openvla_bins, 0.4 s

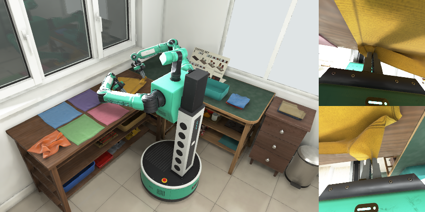R -149 -282 2192, 40 88 27, 55 -47 69, 5. L -303 -108 2077, 68 73 4, 49 -50 71, 3. Base. Camera 1963, 5 -80 -60

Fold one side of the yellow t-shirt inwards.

155 144 124 147 107 147 15 128 128 128 128 128 128 4 128 128 128
